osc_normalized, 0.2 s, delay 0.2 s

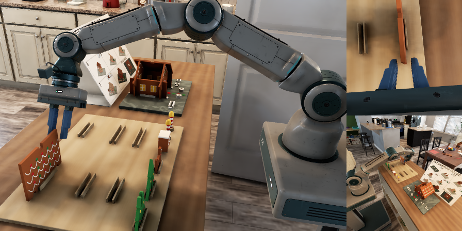R 733 172 96, 0 50 -87, 100 -1 0, 23. Base. Camera 363 773 513, 11 -88 -47, -99 -15 6

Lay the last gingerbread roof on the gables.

[0.000, 0.000, -0.002, 0.000, 0.000, 0.000, 0.59, 0.000, 0.000, 0.000]
